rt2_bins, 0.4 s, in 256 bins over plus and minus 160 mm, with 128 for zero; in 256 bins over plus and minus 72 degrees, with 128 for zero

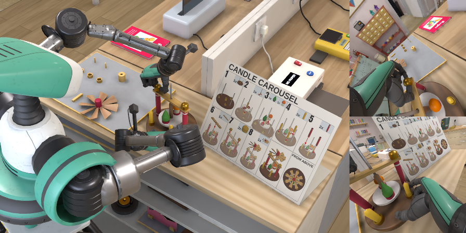R 490 58 29, 59 48 -65, 64 -77 2, 50, tips 23 3 125, 20 93 126, 6 44 72, -10 40 65, -21 39 59. L 535 166 142, 0 0 -100, 15 -99 0, 10, tips 17 -28 107, 18 -63 109, 7 -45 63, -10 -42 56, -22 -41 51. Base. Camera -289 -935 1277, 47 57 -68, 77 -64 -1

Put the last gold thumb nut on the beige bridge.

0 128 128 128 128 128 128 122 128 128 128 128 128 128 128 128 128 128 128 128 128 128 128 129 128 128 128 128 51 255 128 128 128 128 128 128 128 128 128 128 128 128 128 128 128 128 128 128
